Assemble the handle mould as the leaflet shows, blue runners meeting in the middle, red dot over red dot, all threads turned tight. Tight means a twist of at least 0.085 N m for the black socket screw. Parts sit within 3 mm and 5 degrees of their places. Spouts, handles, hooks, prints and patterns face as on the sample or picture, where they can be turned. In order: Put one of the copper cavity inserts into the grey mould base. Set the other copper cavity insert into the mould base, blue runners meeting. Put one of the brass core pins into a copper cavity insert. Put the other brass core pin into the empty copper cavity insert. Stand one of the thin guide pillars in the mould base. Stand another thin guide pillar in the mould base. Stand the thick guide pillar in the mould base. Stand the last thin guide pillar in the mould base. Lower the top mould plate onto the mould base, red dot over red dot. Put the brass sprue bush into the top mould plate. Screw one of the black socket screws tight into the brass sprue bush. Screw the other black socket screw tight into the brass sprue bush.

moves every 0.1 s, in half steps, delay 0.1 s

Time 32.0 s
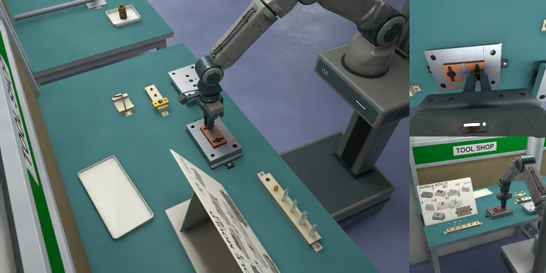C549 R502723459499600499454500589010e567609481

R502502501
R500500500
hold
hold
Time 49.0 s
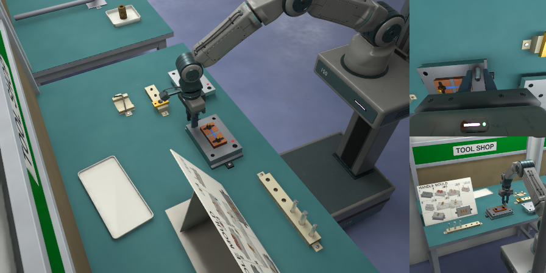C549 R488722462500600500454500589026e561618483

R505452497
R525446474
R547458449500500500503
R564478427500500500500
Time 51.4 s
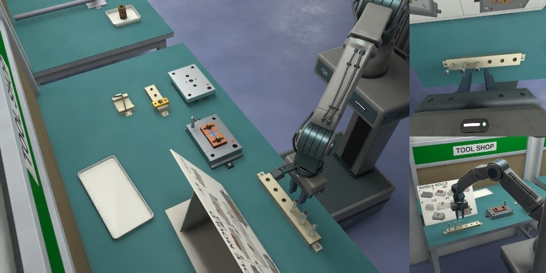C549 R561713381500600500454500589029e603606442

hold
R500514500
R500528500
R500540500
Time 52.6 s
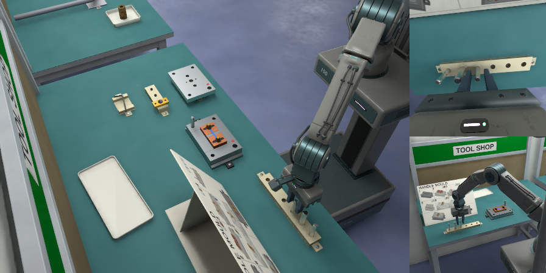C549 R561724381500600500454500589029e600612439

hold
hold
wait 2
R499474502
R496450507
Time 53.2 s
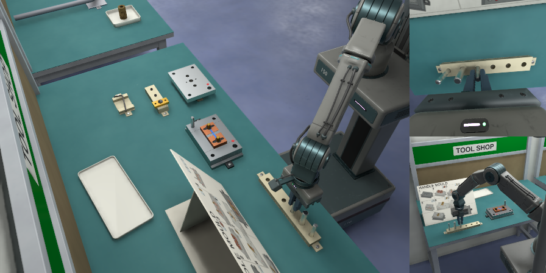C549 R561724381500600500454500589011e600612439

R482434532
R465442560
R450460581
R445480592
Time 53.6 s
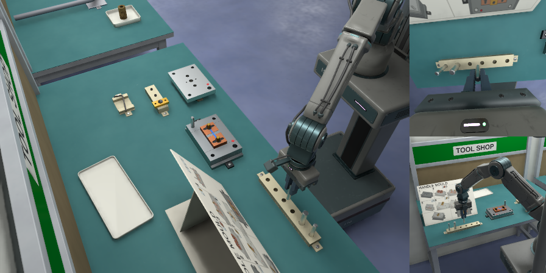C549 R557712389500600500454500589011e600604445

R442494595
R442498595
R442500595
R442500595
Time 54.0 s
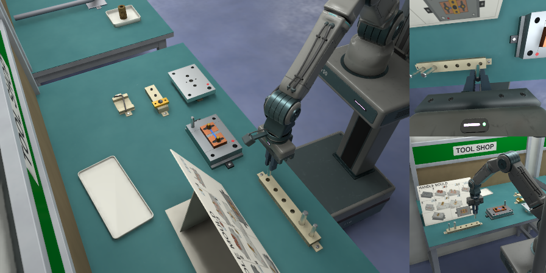C549 R545711409500600500454500589011e595597456

R442500595
R442500595
R444500596
R442498593
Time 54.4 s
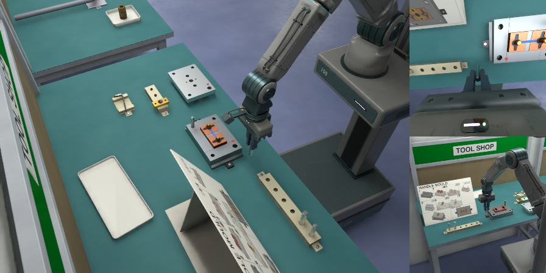C549 R533711429500600500454500589011e588595466

R442498593
R444500596
R444500596
R444500596
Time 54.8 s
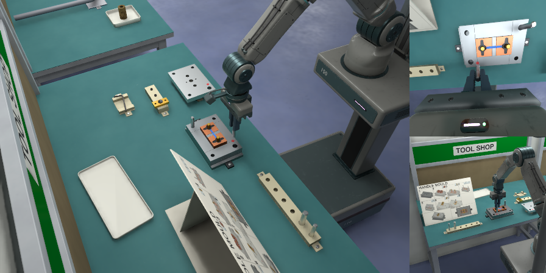C549 R521711449500600500454500589011e582594476

R442500593
R445504590
R458512571
R471518548
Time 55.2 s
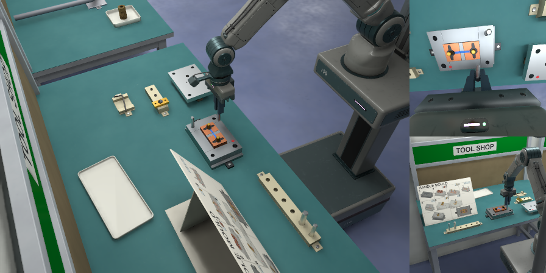C549 R510712468500600500454500589011e575596486

R485514523
hold
hold
hold
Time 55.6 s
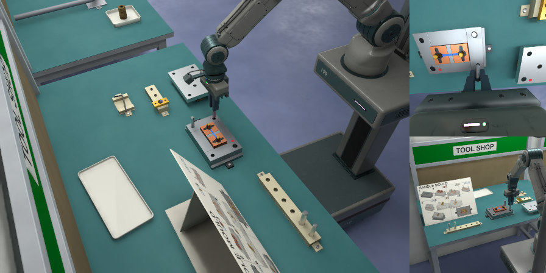C549 R507714472500600500454500589011e572599489

hold
R499504502
R499510502
R500518500
R500522500
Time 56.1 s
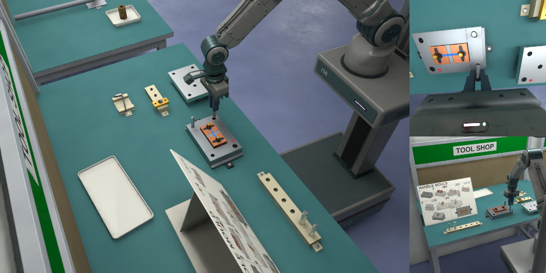C549 R507715472500600500454500589011e572599489

R502526501
R502528501
R502534501
R502536501
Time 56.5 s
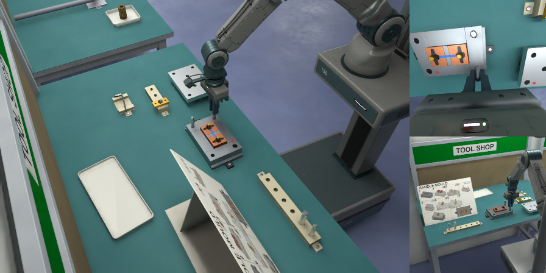C549 R507719472500600500454500589011e570601488

R502536501
R502534501
R502528501
hold
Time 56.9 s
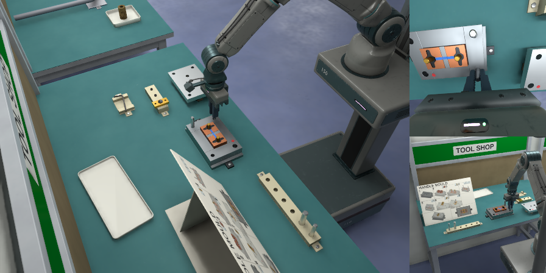C549 R507722472500600500454500589011e569603488

hold
R502514501
R502504501500500500515
R502500501
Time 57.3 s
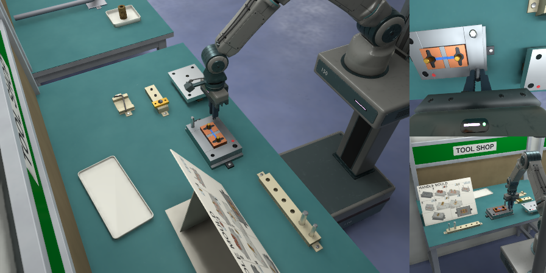C549 R507722472500600500454500589011e569603488

hold
hold
hold
hold
R500476500
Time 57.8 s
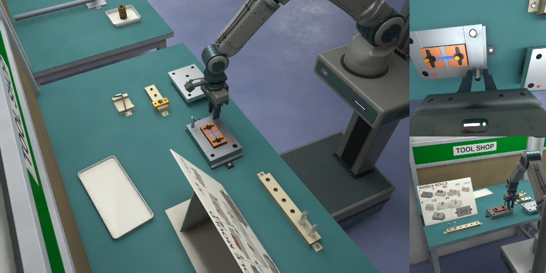C549 R507722472500600500454500589026e569603488

R502454494e520476496
R516448474e530470484
R533458445500500500506
R547476422
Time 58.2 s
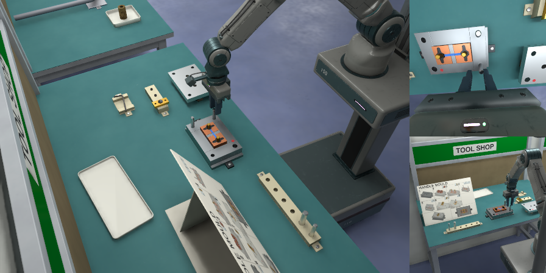C549 R509714469500600500454500589030e573599487

R555490410
R556498406
R556500404
R556500406
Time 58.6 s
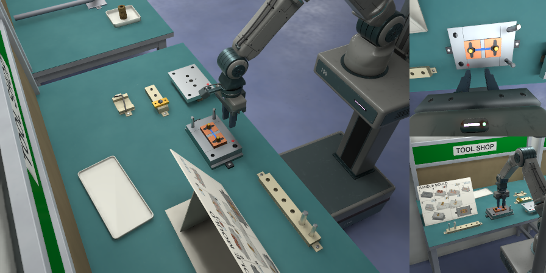C549 R520712450499600500454500589032e580595478

R558502407
R556502406
R556502404499500498500
R556500406
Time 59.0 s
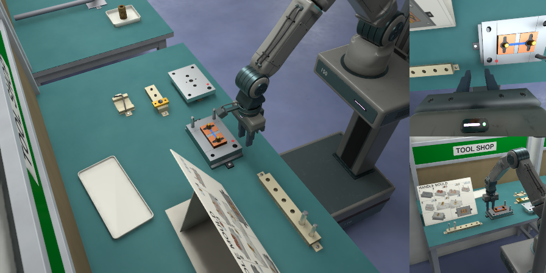C549 R532712431499600500454500589032e586595468

R558500407
R558500407
R556500406
R556500406
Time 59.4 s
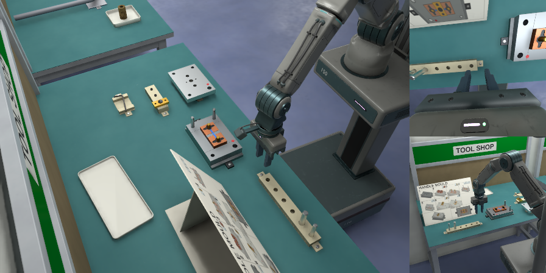C549 R543712411500600500455500589032e592597459

R556502406
R556502406
R556502406
R556500406
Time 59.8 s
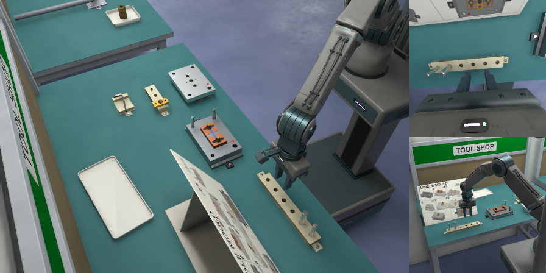C549 R555712391500600500455500589032e598602449

R554500412
R545500428
R531500447
R517500472
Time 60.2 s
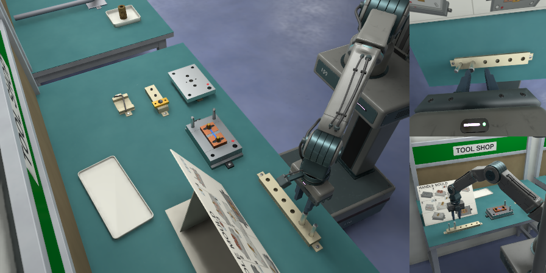C549 R565712373500600500454500589032e605609439

hold
R500500500
hold
R500502500
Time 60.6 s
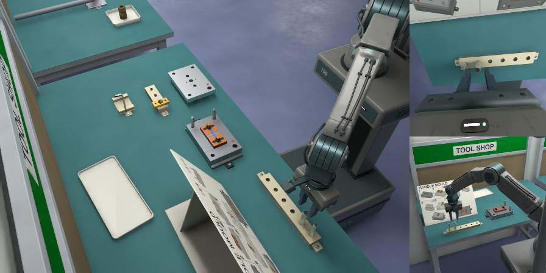C549 R566712372500600500454500589032e605610438

R500514500
R500528500
R500540500
R500542500
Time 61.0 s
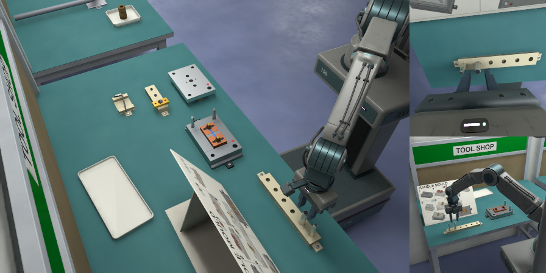C549 R566716372500600500454500589032e605611437

R500538500
R500530500
R500518500
hold
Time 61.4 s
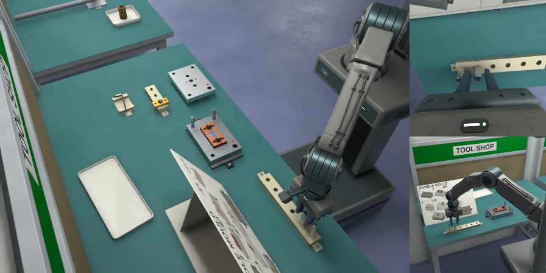C549 R566724372500600500454500589032e603616435

hold
R500498500500500500468
hold
hold
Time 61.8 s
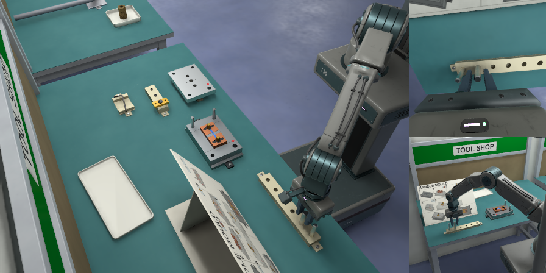C549 R566724372500600500454500589015e603616435

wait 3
R499478502
R495456509
R477446535
R460454563
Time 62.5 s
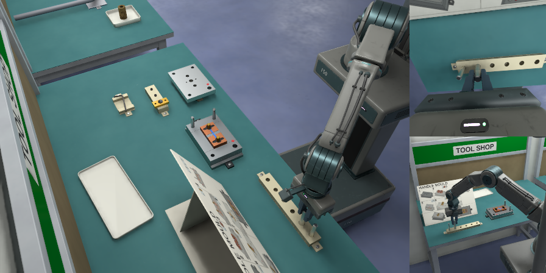C549 R566720372500600500454500589015e604613436

R448472582
R445486586
R444496587
R443498589
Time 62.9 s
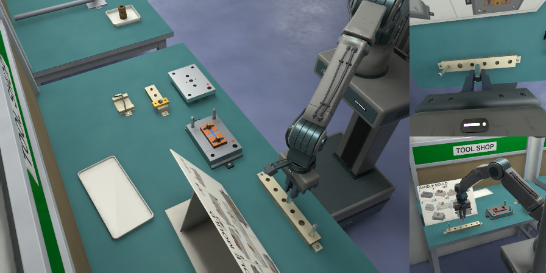C549 R556714387500600499454501589015e599604446

R443498589
R443498589502500501500
R443498589
R443500589
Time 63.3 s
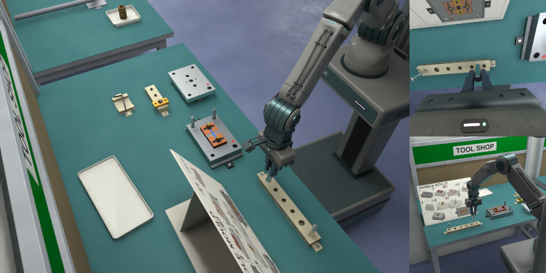C549 R545713406500600500454500589015e593600455

R443498589
R444498587
R446498588
R447500584
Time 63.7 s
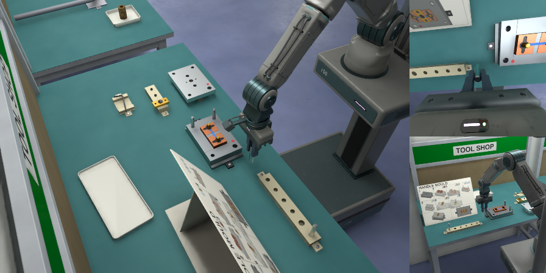C549 R533713424500600500454500589015e587597464

R456498570
R468498551
R484498526
hold
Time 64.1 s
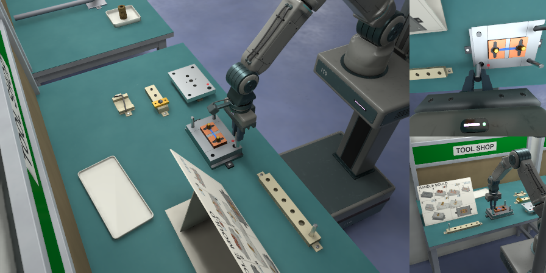C549 R524713439500600500454500589015e582597472

hold
hold
hold
R499504502
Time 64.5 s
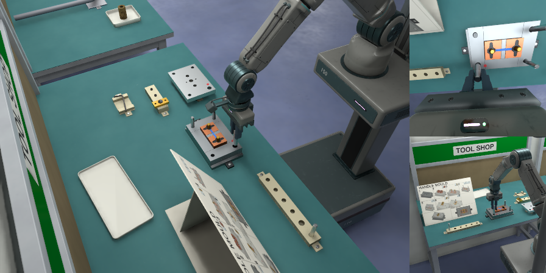C549 R524713440500600500454500589015e581597472

R499510502
R499518502
R502522501
R502526501
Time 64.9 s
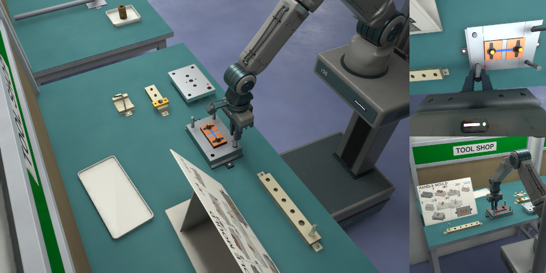C549 R523716440500600500454500589015e581598472

R500528500
R500530500500500500500
R500532500
R500532500
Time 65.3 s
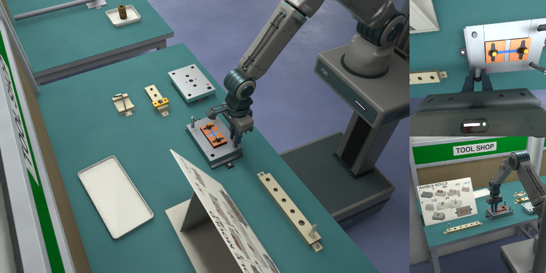C549 R523721440500600500454500589015e579600471

R500528500
R502526501
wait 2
R502512501
R502502501500500500515
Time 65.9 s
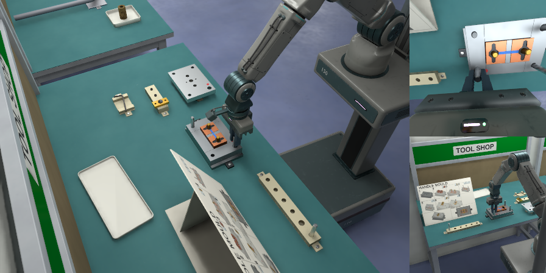C549 R523722440500600500454500589015e578602470

R502500501
hold
hold
hold
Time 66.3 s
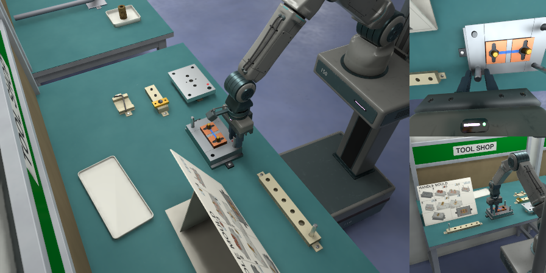C549 R524722440500600500454500589030e578601470

hold
R499476502
R501454496
R516446476
R532458449500500500497
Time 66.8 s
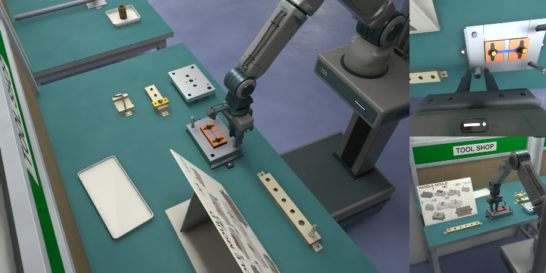C549 R524717440500600500454500589030e580599471

R546476426
R553490416
R557498411
R555500408
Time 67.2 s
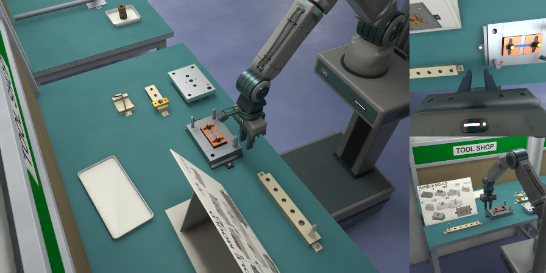C549 R532712427500600500455500589027e587596466

R555500408
R557502409
R557502409
R557502409
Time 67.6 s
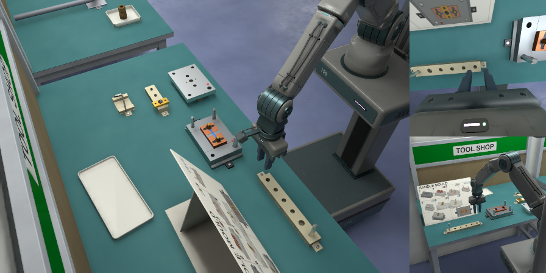C549 R543712408500600500455500589027e593599456

R557500411
R557500411
R557500409
R557502409
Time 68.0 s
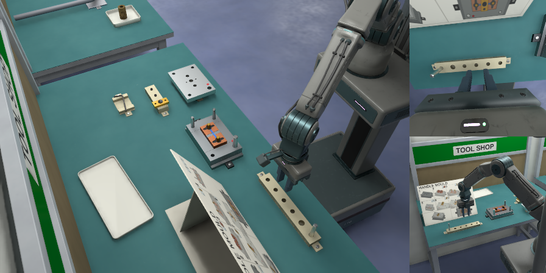C549 R555712389500600500455500589027e599603446

R557502411
R553502416
R542502429
R530502449
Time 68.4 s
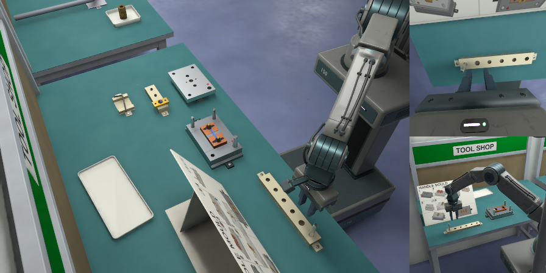C549 R567712370499600500454500589027e605611437

R516502474
hold
hold
hold
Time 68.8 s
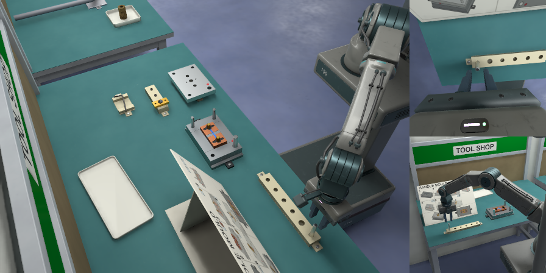C549 R571713363499600500454500589027e607615433

hold
R501514498501500498500
R501530498
R501542498
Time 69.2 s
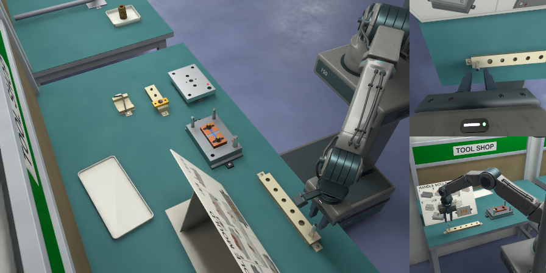C549 R571713363500600500454500589027e607616433

R500540500
R500538500
R500530500
R500518500
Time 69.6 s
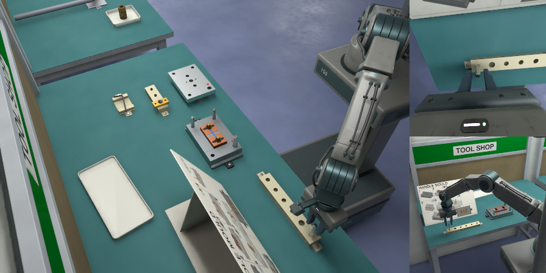C549 R571722363500600500454500589027e606621431

hold
R500500500
R499500502500500500473
hold
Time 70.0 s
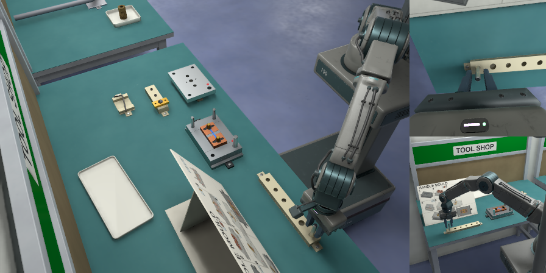C549 R571724363500600500454500589027e606622431

hold
hold
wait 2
R498474501
R493452508
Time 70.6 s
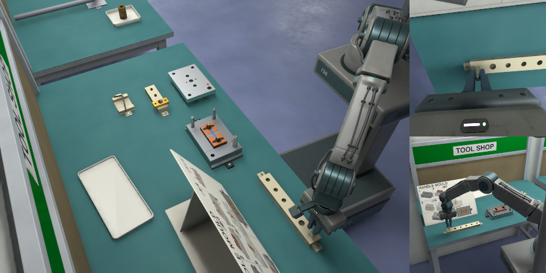C549 R571724363500600500454500589011e606622431

R470444531
R445456556
R428474570
R426488578
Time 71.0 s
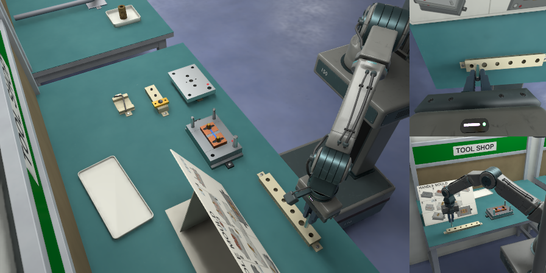C549 R565715368500600500454500589011e604614436

R426496578
R424498577e466482536
R424500577e467486534
R424502579
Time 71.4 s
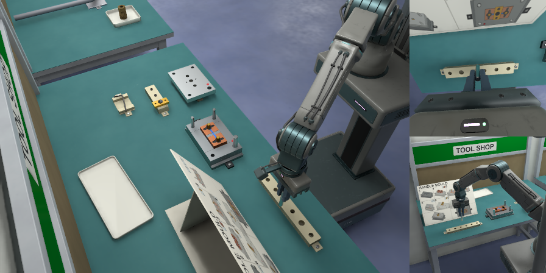C549 R550713384500600500454500589011e596609444

R422500577
R424498577
R424498577499500502500
R424500577
